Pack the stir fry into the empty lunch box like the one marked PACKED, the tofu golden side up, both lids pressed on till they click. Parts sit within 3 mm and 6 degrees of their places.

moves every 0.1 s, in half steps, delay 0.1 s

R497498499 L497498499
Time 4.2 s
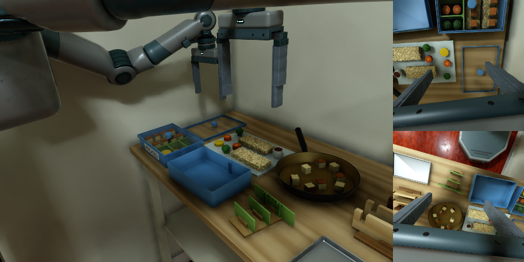C524 R526549396500600500436500577128e558490318 L508579508500600500436500577128e429542494

B500495500
B499485500
B497477500
B497478500
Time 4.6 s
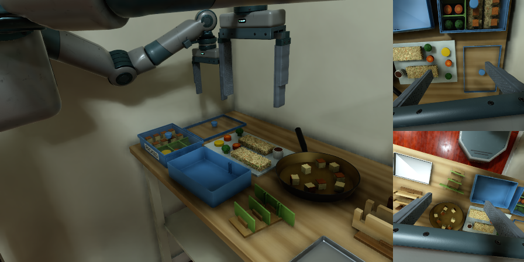C524 R527549394500600499436501577128e560490316 L509579505500600500436500577128e431542492

B499487500
hold
hold
hold
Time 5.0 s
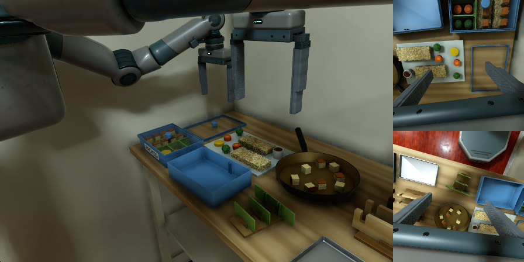C524 R532549387499600500436499577128e563490310 L514579499500600501436499577128e434542486

hold
hold
hold
hold
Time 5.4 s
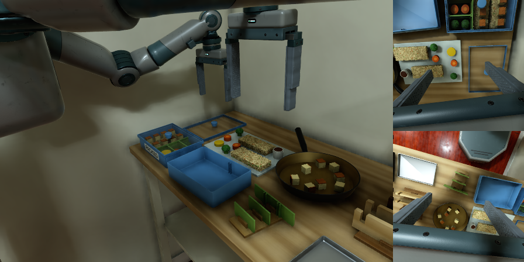C524 R531549389500600500436500577128e563490311 L512579501500600500436500577128e434542487

hold
hold
hold
hold
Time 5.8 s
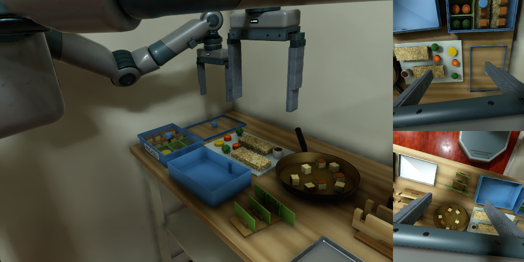C524 R531549389500600500436500577128e563490311 L513579500500600500436500577128e434542487

hold
L509500487500500496460e504494503
L519502475499500494460e503490505
L531504463499500489460e503490505
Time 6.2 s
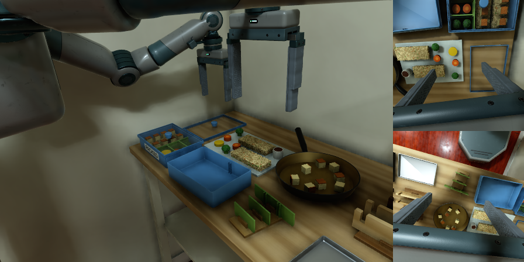C524 R531549389500600500436500577128e563490311 L514579499501600500436501577096e434542487

L536506456498500487460e504490505
L544508443497498484460e504492503
L549510432496498482480e506500495
L556512413493498477500e509520478
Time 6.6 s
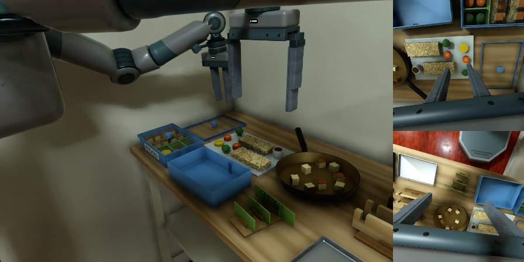C524 R531549389500600500436500577128e563490311 L521581491509600499436506576030e434541488

L561516395491498473500e510538462
L563518377488498470500
L560522362484498468500
L553524348478496464500
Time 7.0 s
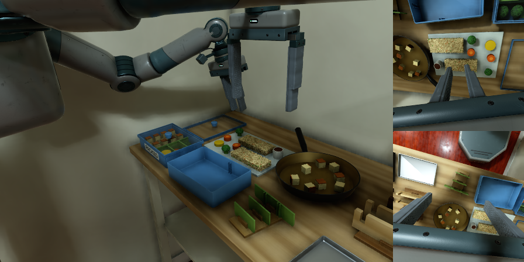C524 R531549389500600500436500577128e563490311 L532584472524597494437520575030e435546483

L544524337475494461500
L526524328470492461500
L508522327467490463500
L486520332463488465500
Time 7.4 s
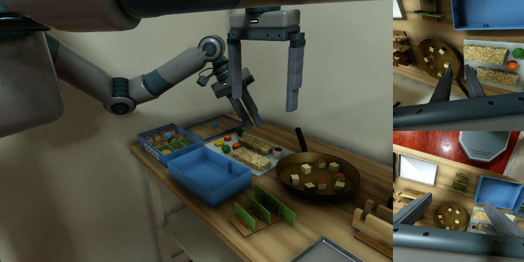C524 R531549388500600500436500577128e563490311 L539589443546587481442545567030e432561469

L467516340461486465500
L448512354462484467500
L432508368464484471500
L420502385465484474500e375572407
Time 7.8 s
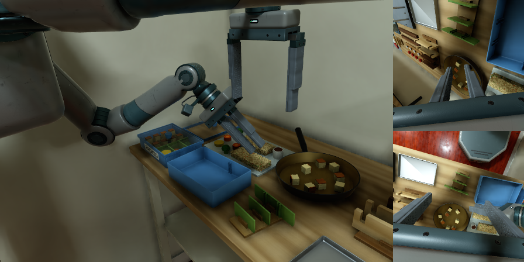C524 R531549388500600500436500577128e563490311 L534592416564570468448570549030e417579452

L415498401467482478500
L413494420472482483500
L414492433475484485500
L423490446481486489500
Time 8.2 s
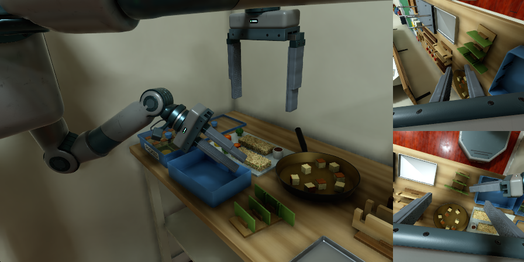C524 R531549388500600500436500577128e563490311 L519592399576555464453584529030e394591434

L430490456485488492500
L441488466488490493500
L448488474490492494500
L457488481491492495500
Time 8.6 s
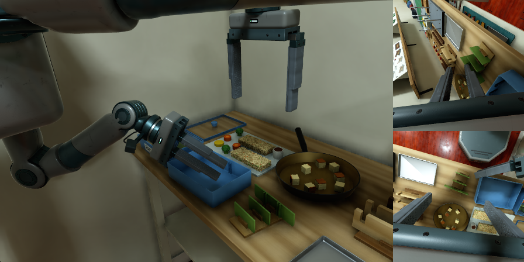C524 R531549388500600500436500577128e563490311 L507590391581547465456588518030e377593422

L464492484494494496500
L475494490495496498500
hold
hold
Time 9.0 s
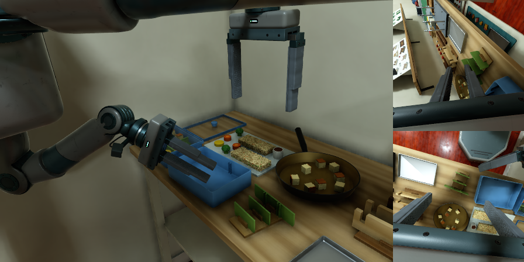C524 R531549388500600500436500577128e563490311 L502589388583544467457590513030e368593416

hold
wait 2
L496498500
L496496500
hold
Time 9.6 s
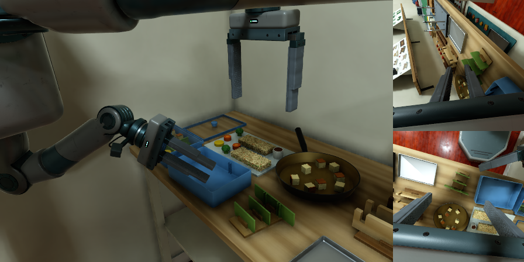C524 R531549388500600500436500577128e563490311 L502589388583544466457590513030e368593416

L496498500
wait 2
B500501503
B500503510
B499506521
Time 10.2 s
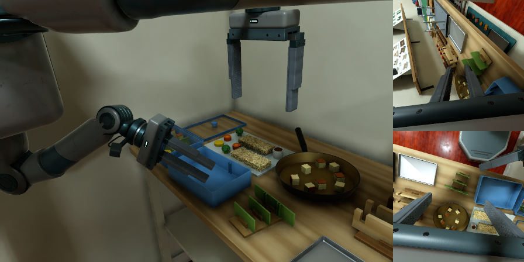C524 R531549389500600500436500577128e563490312 L501589389583544467457589513030e367593416

B499509533
B499512544
B499515552
B498517560
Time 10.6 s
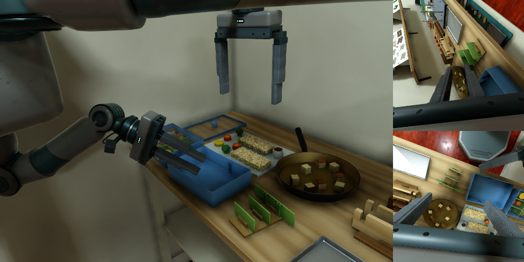C524 R525549403500600500429500570128e564490329 L495589400586545475456589509030e359593415

B497519567
B497520573
B497521577
B497522579
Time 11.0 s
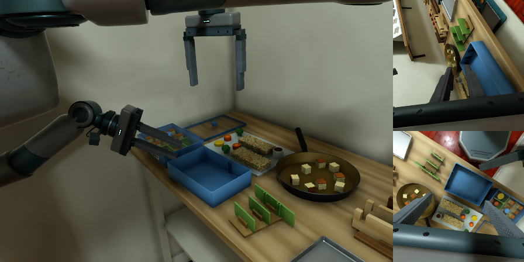C524 R507549431500600500416500555128e560490366 L478589422589545492455589500030e342593410

B497522579
B497521577
B497520573
B498519568
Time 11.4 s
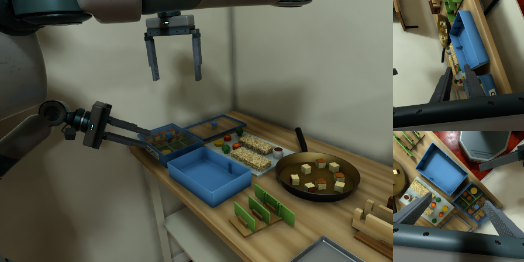C524 R478549459500600500406500534128e546490409 L453589444589544513457590489030e324593400

B498518562
B498515555
B499513546
B499510536
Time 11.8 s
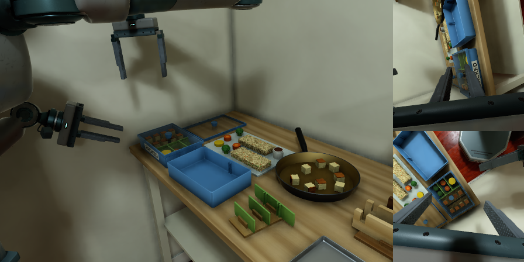C524 R451549476500600500401500515128e527490439 L429589457585544530460590481030e311593389

B499507524
B500503513
hold
hold
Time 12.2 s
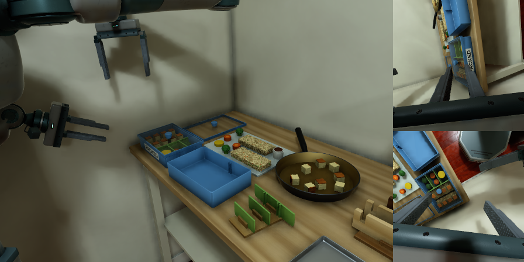C524 R439549482500600500400500507128e518490451 L419589460582544536461590478030e306593383

hold
hold
hold
R511506495500510500460
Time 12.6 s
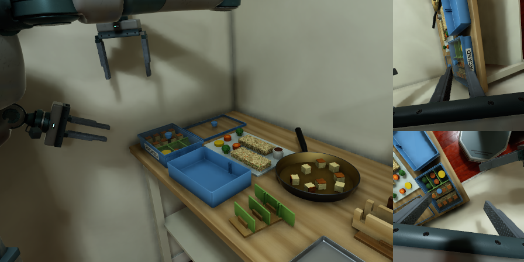C524 R440549482500600500400500507128e518490451 L420589461582545537461589478030e307593383

R531516490500524500460
R554532483500540500460
R570540480500552500475
R582548476500560500500
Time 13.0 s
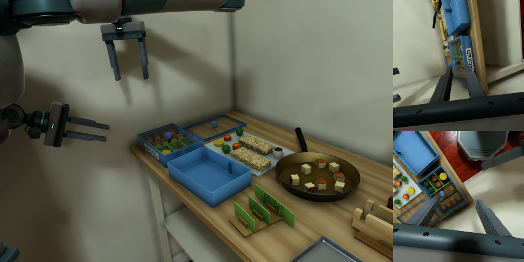C524 R444552481500600500402500519087e522492447 L419589461582544536461590478030e307593383

R585548474502564499500
R585550474502566499500
R585550474500564500500
R586550476500564500500
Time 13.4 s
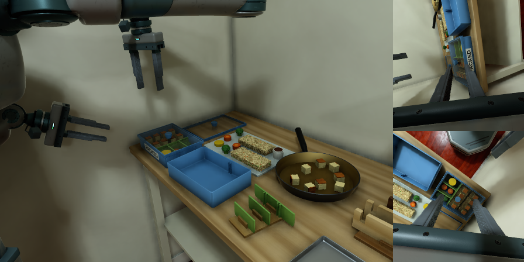C524 R459560477500600500416500554071e531496432 L419589461582544536461589478030e307593383

R586550476499564498500
R586550476501566497500
R586550476500566500500
R588550475502564499500
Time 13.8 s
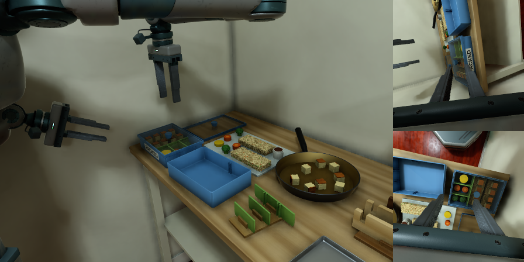C524 R475570473500600500444500583071e538497416 L419589461582544536461589478030e306593384

R587550474500564500500
R585550474501564497500
R585548474500564500500
R586548476502564499500
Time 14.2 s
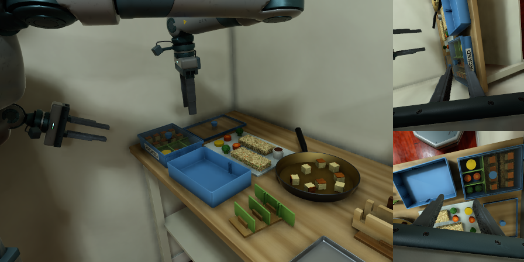C524 R491579469500600500481500598071e541497402 L419589460582544536461589478030e306593384

R586550476502564499500
R586550476499566498500
R586550476499566498500
R586548476500564500500
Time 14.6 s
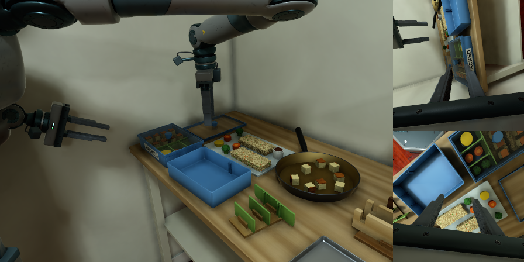C524 R506589465500600500521500598071e543495393 L419589461582544536461589478030e306593384

R586548476502564499500
R587548474502564499500
R585550474501564497500
R578554478501558497500
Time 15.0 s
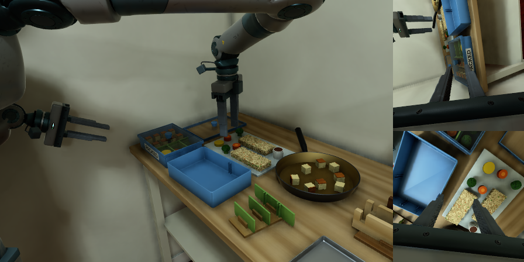C524 R522598461500600500557500582071e544494387 L419589461582544536461589478030e306593384

R566560481500550500500
R547562486500534500500
R527558491502520499500
R509538496
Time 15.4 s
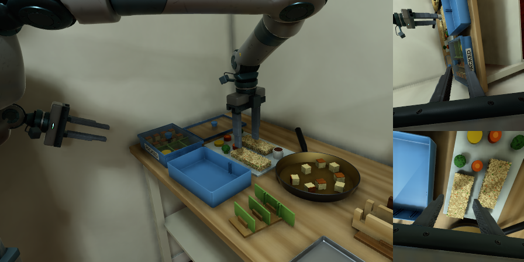C524 R535608458499600500580501560071e544495386 L419589461582544537461589478030e306593384

R503516496501504497500
hold
hold
R497496499
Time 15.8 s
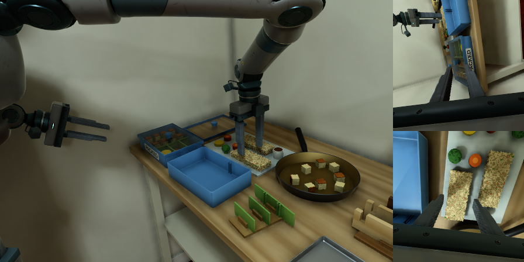C524 R536614457500600500583500556071e543497388 L419589461582544537461589478030e306593384

hold
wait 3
R495494498
hold
hold
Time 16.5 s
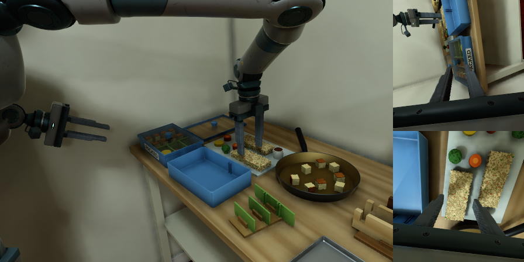C524 R536613457500600500582500557071e543497388 L419589461582544537461589478030e306593384

hold
R498516496
R498534496501502502500e498510519
R497546495
R499542498
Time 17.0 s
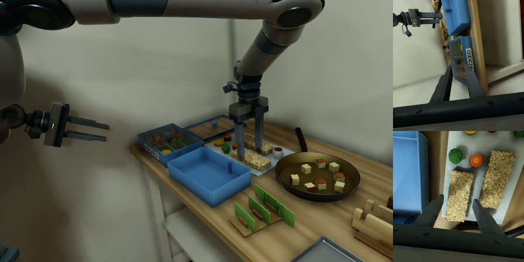C524 R536616457500600500583500556071e543498389 L419589461582544537461590478030e306593384

R499526498
hold
R497500499
hold
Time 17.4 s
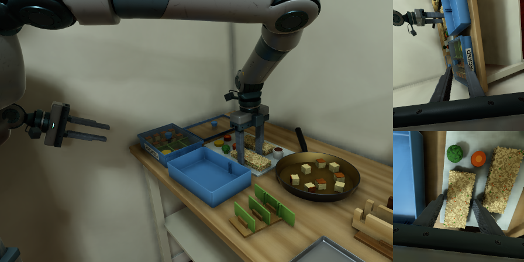C524 R536622457500600500583500556071e543500391 L419589461582544536461589478030e306593384

R497498499500500500497
hold
R499498498500500500497
hold
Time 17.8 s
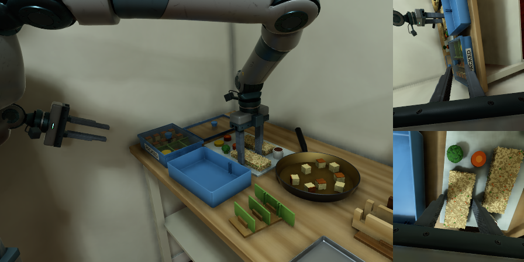C524 R536622457499600500583500556068e543500392 L419589461582544537461589478030e306593384

R498496496500500500497
hold
R497496499499500498497
hold
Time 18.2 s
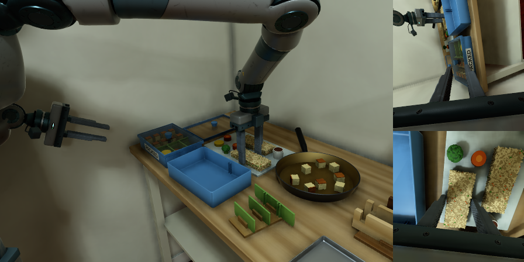C524 R536622457499600500583500556062e543500391 L419589461582544537461589478030e306593384

R497498499500500500497
hold
R499498498500500500497
hold
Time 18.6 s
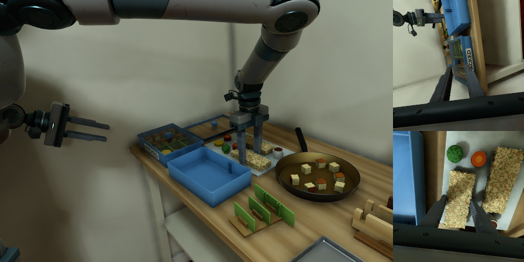C524 R536622457500600500583500556057e543500392 L419589461582544537461589478030e306593384

hold
R497498499500500500497
hold
hold
R497498499500500500497
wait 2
R499498498502500499497
hold
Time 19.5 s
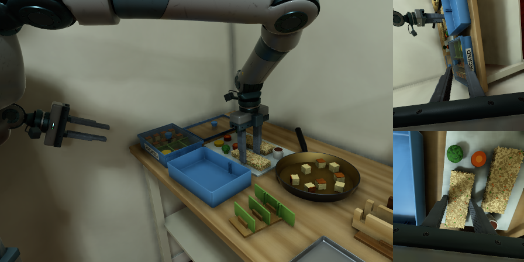C524 R536622457500600500583500556052e543500392 L419589461582544537461590478030e306593384

hold
R498498496500500500500
hold
R496498497500500500497
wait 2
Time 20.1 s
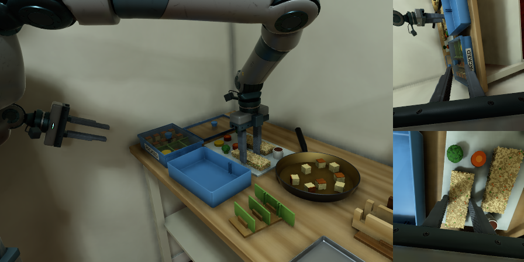C524 R536622457500600500583500556050e543500391 L419589461582544537461589478030e306593384

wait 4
R499484498
R497466499
R495438498500506500500
R485420496500514500500
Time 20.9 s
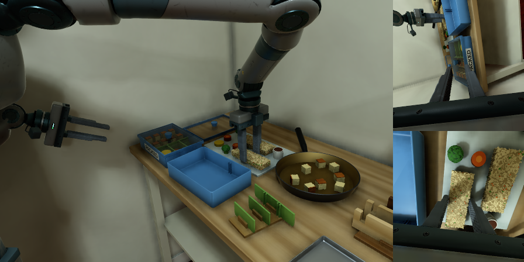C524 R536620457500600500583500556050e543499391 L419589461582545536461589478030e306593384

R465422492500532500500
R442438490500550500500
R426464489500564500500
R419480488500572500500
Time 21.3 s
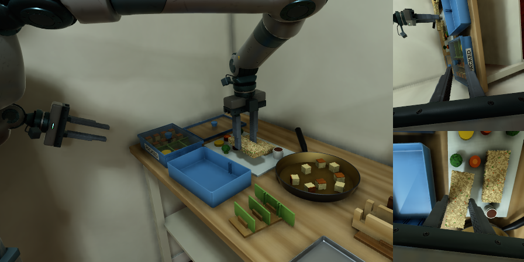C524 R531608456500600500591500541050e544494385 L419589460582544537461590478030e306593384

R416492487500576500500
R415494485500578500500
R415494485501578502500
R415494485501578502500
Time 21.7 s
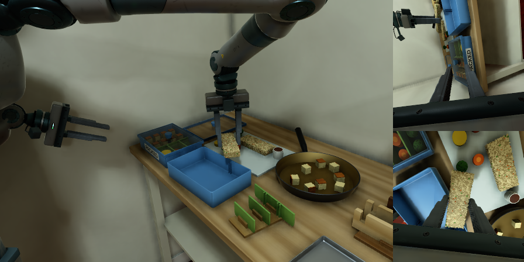C524 R517606454501600500600499498050e544495386 L419589461582544537461589478030e306593384

R413494486501578502500
R413494486500578500500
R415496485498576501500
R421500487498572501500e495520536
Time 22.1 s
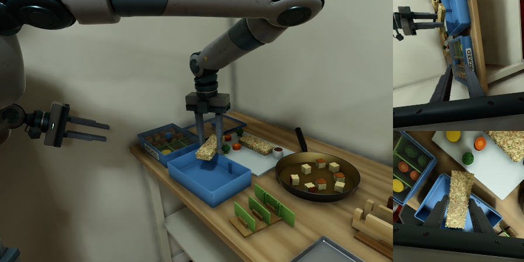C524 R502605452500600501588500452050e543497389 L419589461582544537461590478030e306593384

R438510490500558500500
R456518492500542500500
R475518494
R488510494501510502500
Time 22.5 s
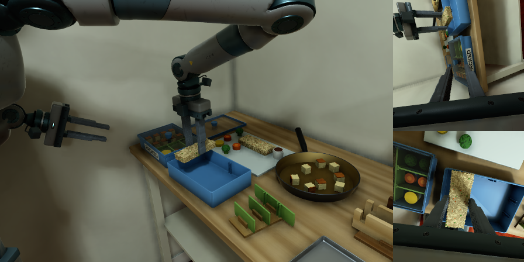C524 R491607450501600500564500423050e542501395 L419589461582544537461589478030e306593384

hold
hold
R497496499500500500500
hold
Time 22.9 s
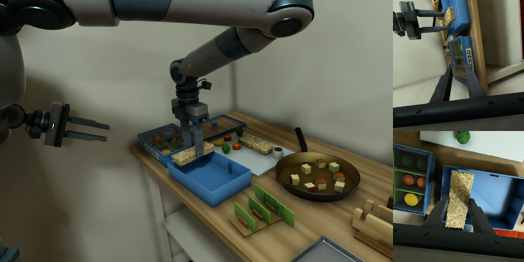C524 R489608450500600501561501420050e542502395 L419589461582544537461590478030e306593384

hold
R496516500
R495536498
R495556498
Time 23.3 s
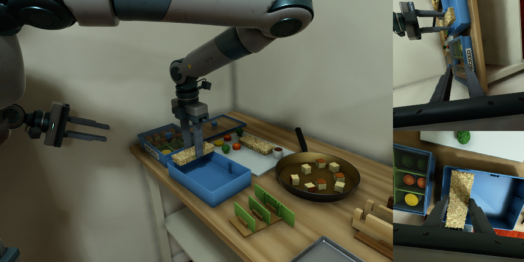C524 R489609450500600500561501420050e542502396 L419589461582544537461589478030e306593384

R496560497
R497554499
R496544497
R499526498
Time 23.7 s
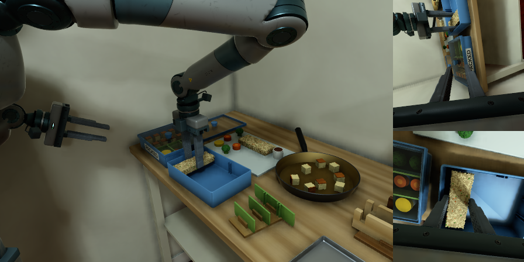C524 R489620450500600500561500421050e540508399 L419589461582545537461589478030e306593384

hold
hold
R497498499
hold
hold
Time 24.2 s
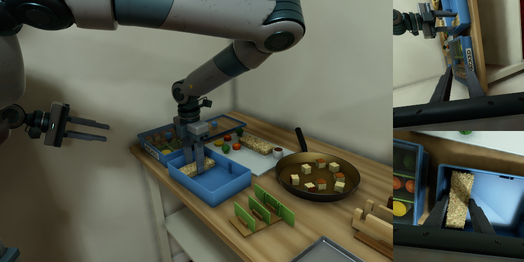C524 R489623450500600500561500420050e540510400 L419589461582544537461590478030e306593384

hold
R497498499500500500510
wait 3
R499494498
R498476496
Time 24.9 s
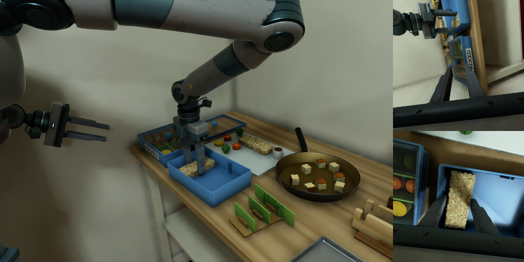C524 R489623450500600500561500420060e540510400 L419589461582544537461589478030e306593384

R501456493
R517438472
R537430447
R555440425
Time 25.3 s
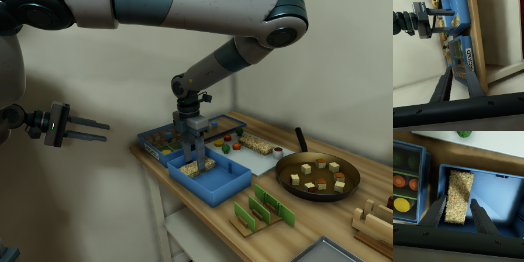C524 R490617449500600500561500421060e541506397 L419589461582544536461590478030e306593384

R559462416
R548502430
R530534457
R513552481
